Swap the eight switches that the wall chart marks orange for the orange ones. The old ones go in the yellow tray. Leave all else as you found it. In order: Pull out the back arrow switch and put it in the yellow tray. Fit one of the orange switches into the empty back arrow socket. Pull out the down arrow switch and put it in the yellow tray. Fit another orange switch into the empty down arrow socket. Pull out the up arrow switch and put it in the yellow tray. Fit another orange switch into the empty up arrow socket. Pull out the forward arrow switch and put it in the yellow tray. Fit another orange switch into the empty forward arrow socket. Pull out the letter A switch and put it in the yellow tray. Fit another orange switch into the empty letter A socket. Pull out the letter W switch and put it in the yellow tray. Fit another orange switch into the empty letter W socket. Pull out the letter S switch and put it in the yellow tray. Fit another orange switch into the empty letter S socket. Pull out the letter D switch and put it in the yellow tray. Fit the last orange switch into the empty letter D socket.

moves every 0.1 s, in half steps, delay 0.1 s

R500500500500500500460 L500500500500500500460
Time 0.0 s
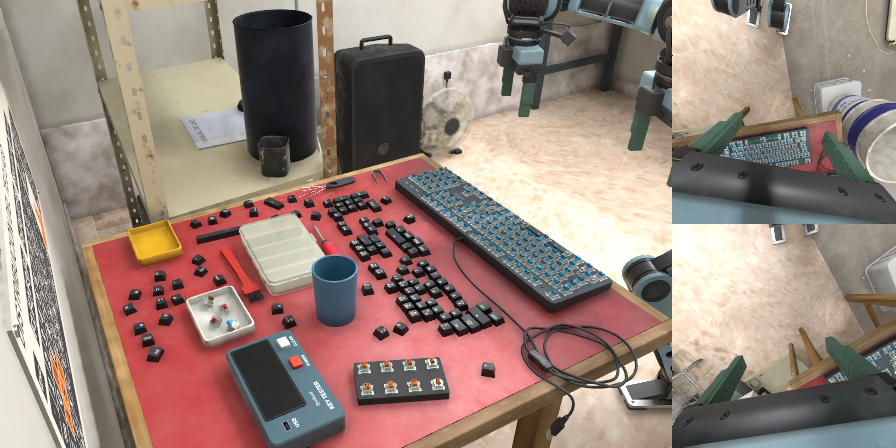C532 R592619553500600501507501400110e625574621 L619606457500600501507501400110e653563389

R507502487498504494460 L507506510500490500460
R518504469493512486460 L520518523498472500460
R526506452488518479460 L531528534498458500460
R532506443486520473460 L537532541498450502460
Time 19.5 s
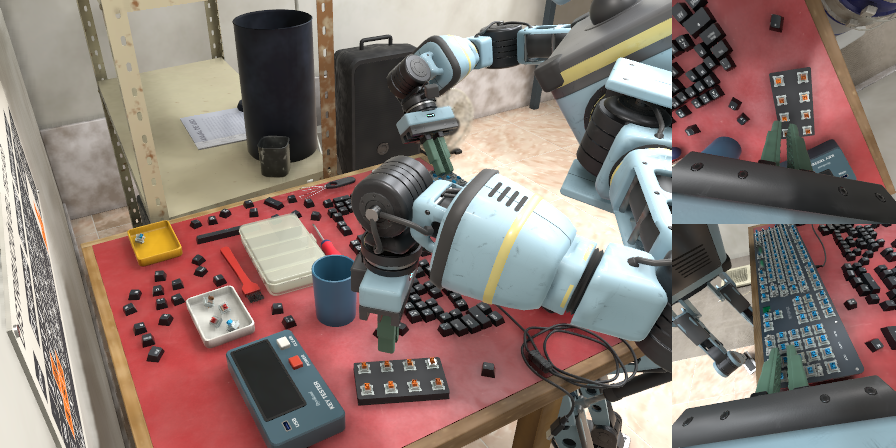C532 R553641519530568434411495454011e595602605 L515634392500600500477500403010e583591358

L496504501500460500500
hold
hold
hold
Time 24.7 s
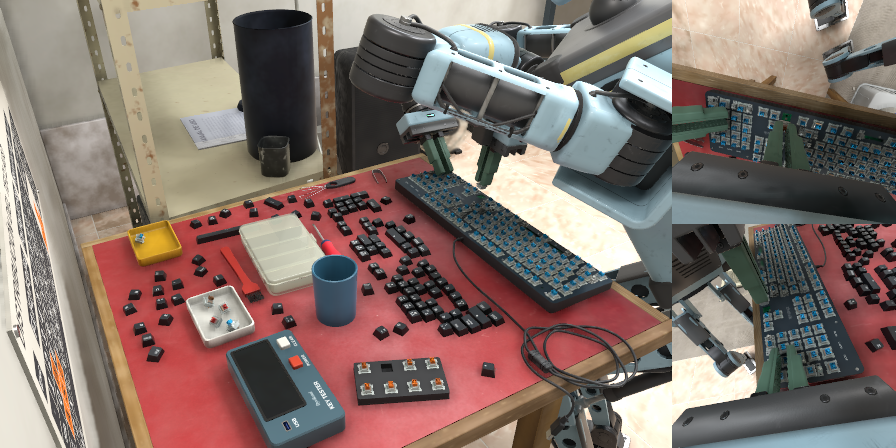C532 R553641519531568434411495454011e595602605 L567636502485599503544509411006e519561452

L493514497e555410517
L496508498e535448511
Le515478504
hold
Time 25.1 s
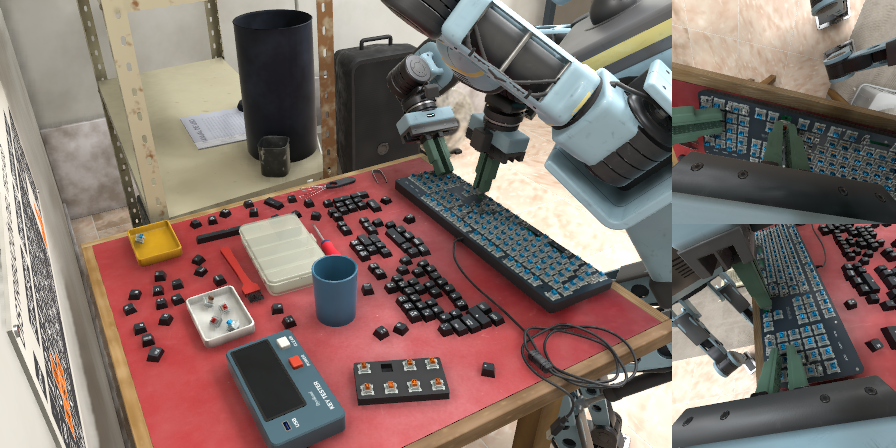C532 R553641519530568434411495454011e595602605 L566639502485599503545509411006e530540456

hold
L498502501
L500506503e523474515
L500508503498498501500e546450529
L498506504e536462523
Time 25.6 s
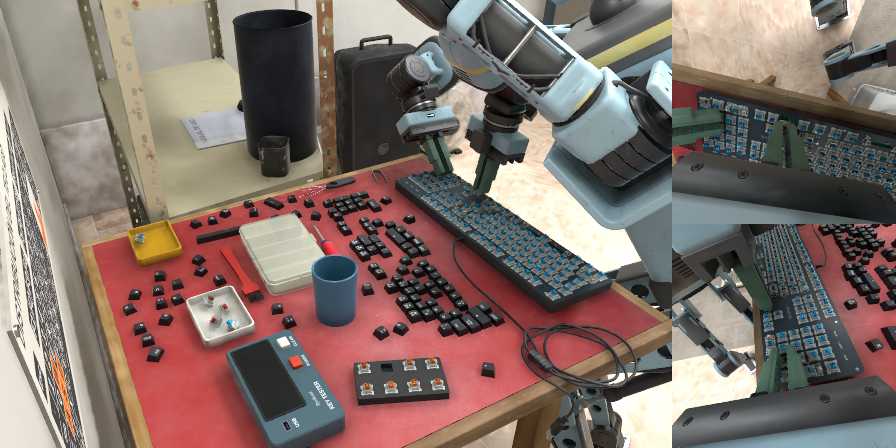C532 R553641519531568434411495454011e595602605 L566639502485599503545509411006e532537457

L497506502499500498500e514488509
L499504498
L502502499
L504504499500500497500
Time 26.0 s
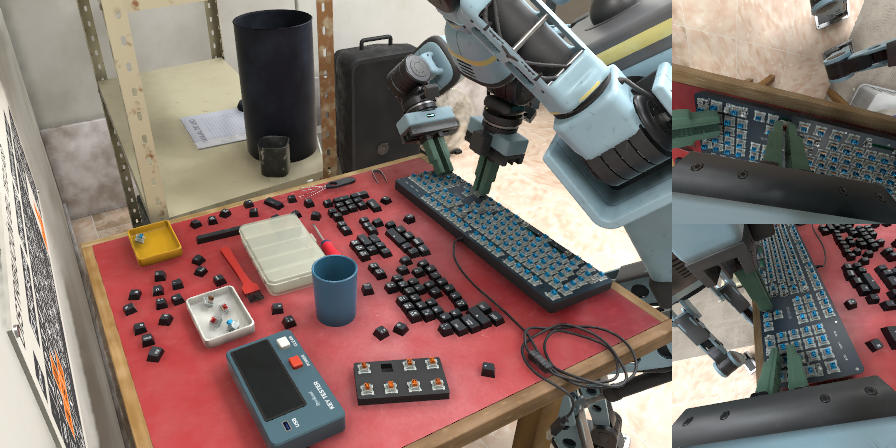C532 R553641519531568434411495454011e595602605 L566640502485599502545508411006e537532460

L506504498498498494500
L503506500497498490500
L498506501497500485500e465534476
L496504501498500487500
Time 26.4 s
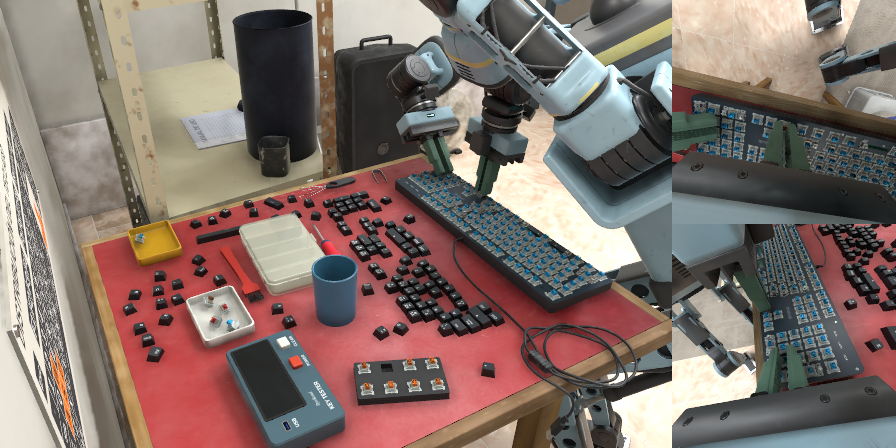C532 R553641519530568434411495454011e595602605 L567641502490600501546505411006e535534459

L496502501499500491500e476528480
L497500500498500497500
hold
hold
